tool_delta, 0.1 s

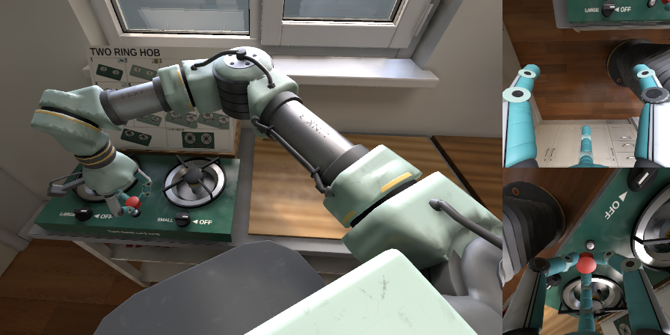R -284 443 280, 0 100 -1, -9 1 100, 25, tips 0 -21 146, 18 10 146, -17 10 146. L -502 273 119, 0 100 0, 90 0 43, 142, tips 0 82 147, 71 -41 147, -71 -41 147. Base. Head -25 49. Camera 561, 0 75 66, 100 0 0

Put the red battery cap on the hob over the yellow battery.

R505501502500499500485t500515493i482488489m517488490 L503494504499500500500 B503506500
